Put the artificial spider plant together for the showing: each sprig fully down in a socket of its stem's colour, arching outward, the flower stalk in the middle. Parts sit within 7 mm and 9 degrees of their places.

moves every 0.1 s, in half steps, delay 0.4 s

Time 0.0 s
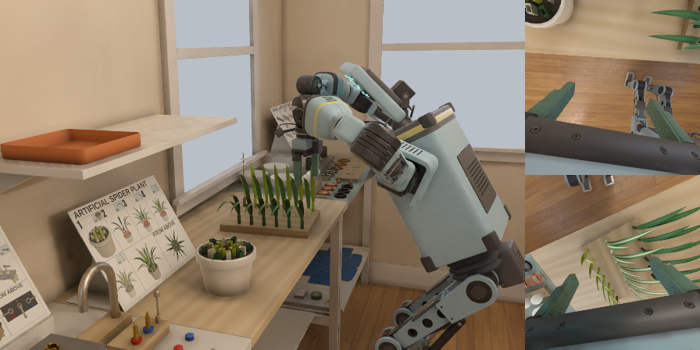C514 R540592729500600501452500413110e597553779 L532599638501600500549499587110e568562572

hold
R500496500 L500496500
R500484500e492504504 L500486500e503486499
R503470499e488498504 L503472499e504470499
R503460499e492484499 L500460500e507458498
R502450501502500501500e496478494 L500450500501500503500e508452501
R500450500e496472492 L502448501e508450501
R501454498e500468494 L503452499e506450500
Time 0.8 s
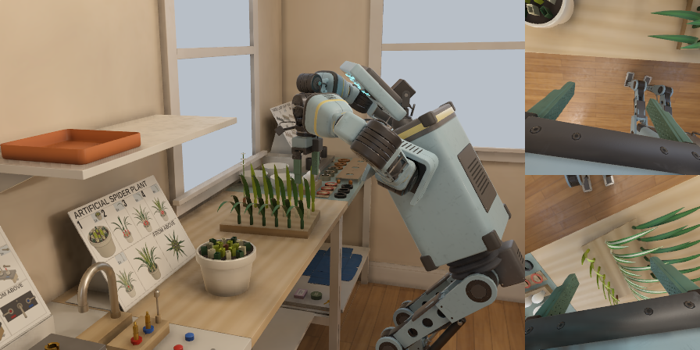C514 R540589729500600500451500413110e596553779 L532597638501600501549499587110e568560572

R501456498e502464494 L501458498e506450500
R500456500499500502500e506462496 L500460500e506450500
R502458501e506464494 L500458500e506450500
R502462501e505466493 L501462498e507452498
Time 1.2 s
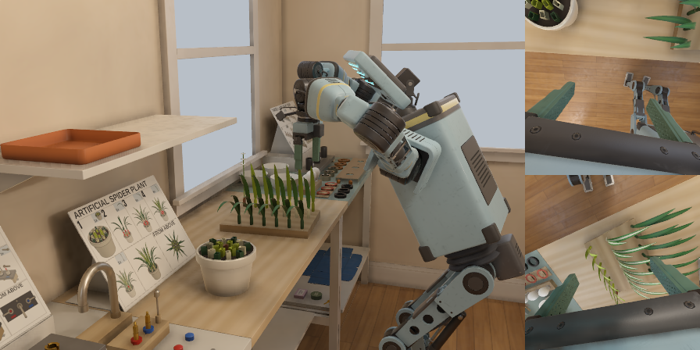C514 R540578729499600501451501413110e595548778 L533586638499600501549499587110e570550572

R503458499502500501500e507462488 L501460498e510450497
R501458498e509462488 L500460500501500503500e509448499
R500460500e511462487 L502460501e509446499
R500462500e512462485 L502460501500500500500e508442501
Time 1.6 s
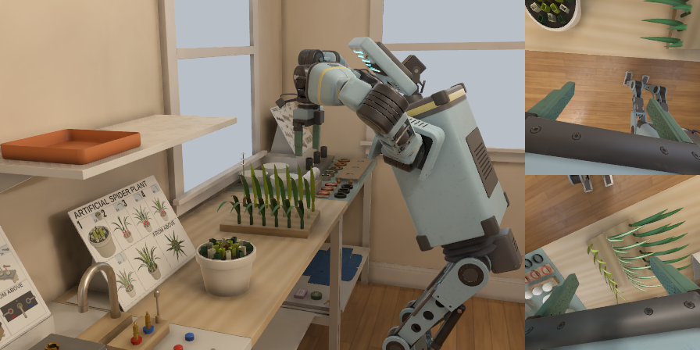C514 R541568729498600501451500413110e596540777 L533576638500600501549499587110e571539572

R499466502e513464481 L500462500e508440503
R497472501498500499500e516468480 L498470499499500497500e507440505
R495488502499500497500e513480481 L496484501e504448508
R494506504499500497500e502500488 L495500502499500497500e497474508
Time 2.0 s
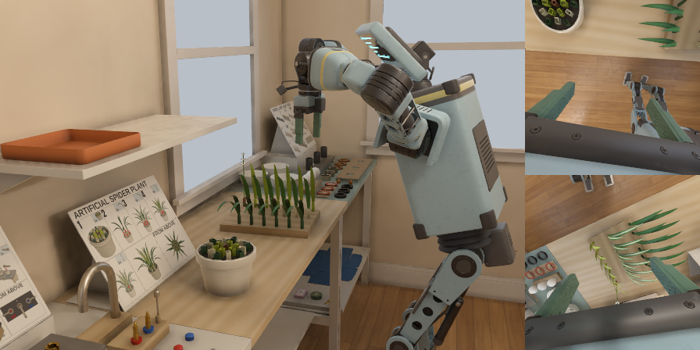C514 R541560728498600502451501413110e598532774 L533569638498600502549499587110e573527572

R495510502499500497500 L495506502e494496504
Le497504501
hold
hold
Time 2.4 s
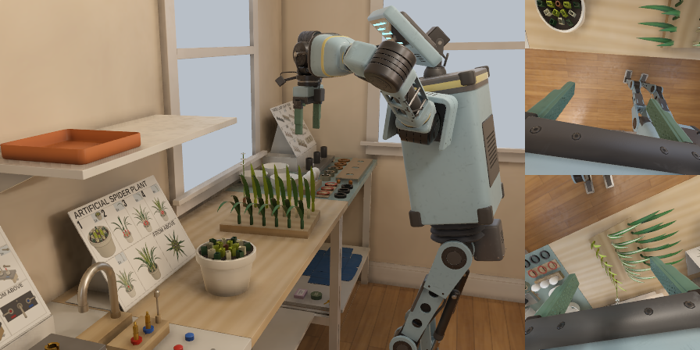C514 R541554729499600501451501413110e601525769 L532562638500600501549499587110e575514573

R511498506500508500460e510486512 L503498497
R518502515500522500460e521478529 L501502496500498500500
R534506529500540500460e535472549 L501508492500496500500
R551510542500558500460e549476569 L502510488500496500500
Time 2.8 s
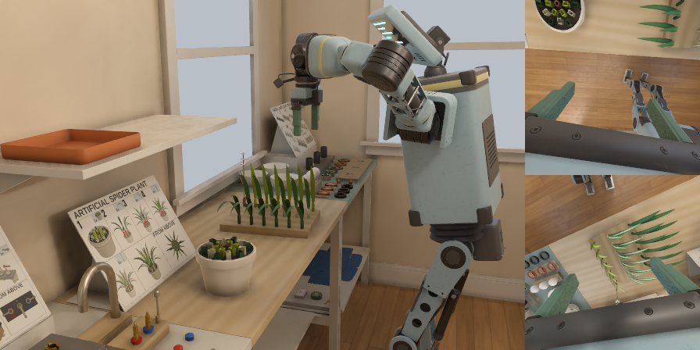C514 R540555729500600501451501413110e600526769 L532563638501600501549499587110e574513574

R568512554500576500460e558482581 L506514483500494500500
R577518562500586500464 L506520477500492500500
R581518565500592500500 L504524472500490500500
R581518565500594500500 L505530468499488502500
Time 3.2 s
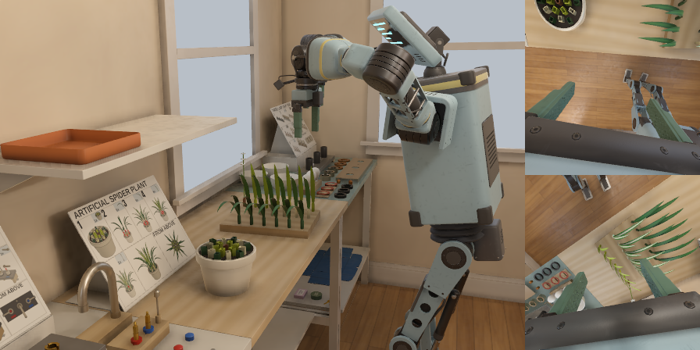C514 R546557734500600501433501426075e605522775 L532564637501600501547499588110e574515573

R583518564500594500500e585490569 L507534464499486502500
R583518564499594497500e587490559 L507534462498486499500
R582518566499594497500e589496554 L510536461498486499500
R581520565501592498500e593500549 L510538461500484500500
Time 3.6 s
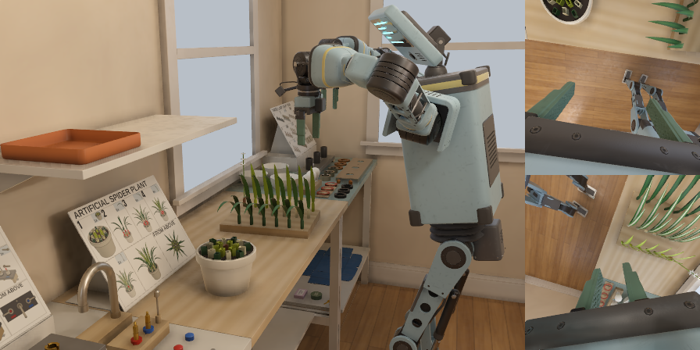C514 R562561748500600501401500483031e619520794 L533569632501600501541499591110e575520568

R583520564501592498500 L508538460500484500500e540504483
R583518564501592498500 L511536459497486501500e539496486
R581520564501594498500 L511538459497486501500
R581520564501592498500 L510538461499486502500
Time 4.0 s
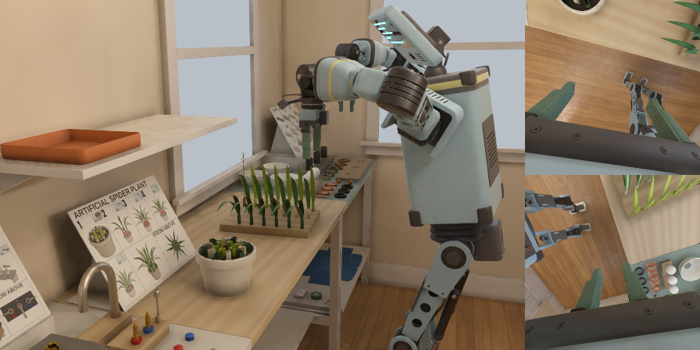C514 R581566762500600500415500552031e639518808 L535578623501600501530499595110e580528562

R582524562501592496500 L512540462500486500500
R584522560501594496500 L514536462498484499500
R584522560501594496500 L516538463498484499500
R584522560499592496500 L516540463499486502500
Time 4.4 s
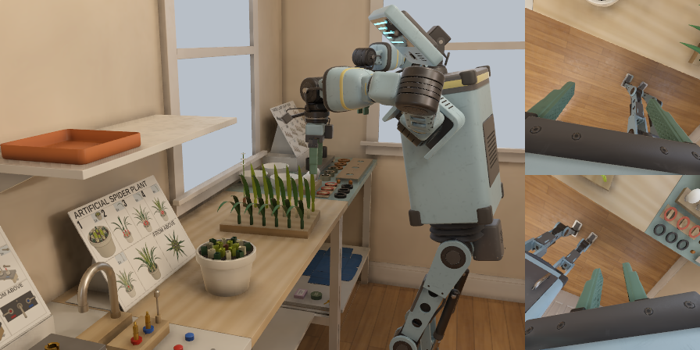C514 R599570776501600500470501595031e661521817 L537586614500600501519499598110e589527559

R585522559499592497500 L517538464499486502500
R585524559501592498500 L519538464500486500500
R586526555499592496500 L520538467500486500500
R585526552499590496500 L522538470498486499500
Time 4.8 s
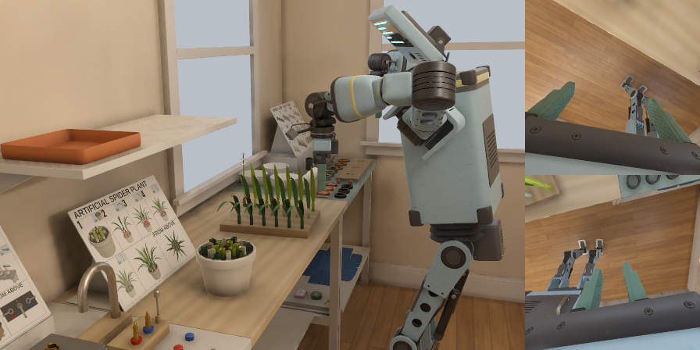C514 R618575790502600499540500592031e683532822 L540595606500600500507499600110e597525558

R578524548501584498500 L520532473498488499500
R574522542501578498500e566568464 L517528476500490500500
R577524541499578497500e571546451 L516526478499492502500e511498500
R582528543499586497500e583528436 L518526481499492502500e515500501
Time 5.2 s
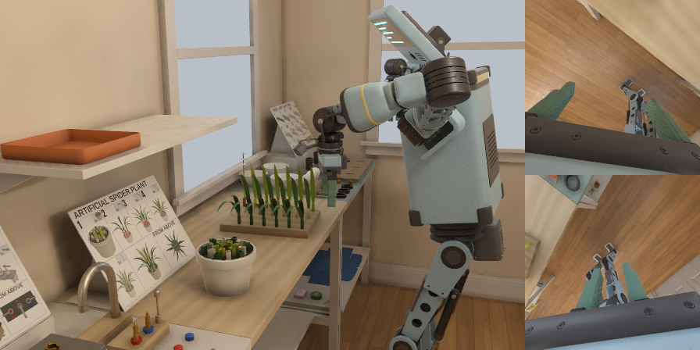C514 R637581802501600496590501543031e705551820 L544604599500600501496499600110e603522558

R589530541501590498500e589508426 L517524483500492500500e514500503
R589530537501588498500e586488416 L517520487500492500500
R578526531501578498500e574472420 L515514488500494500500
R566522524501564498500e554466432 L510514491500496500500
